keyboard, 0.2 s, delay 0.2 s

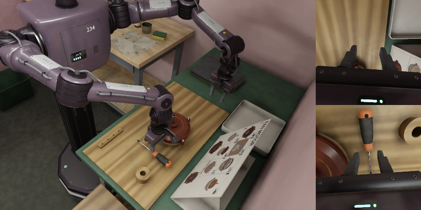R 61 836 557, 0 100 0, -67 0 -75, 39. L 350 751 802, 0 100 0, 70 0 -71, 50. Base. Camera 924, 6 72 69, 100 -8 0

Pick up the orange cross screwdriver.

R> f19
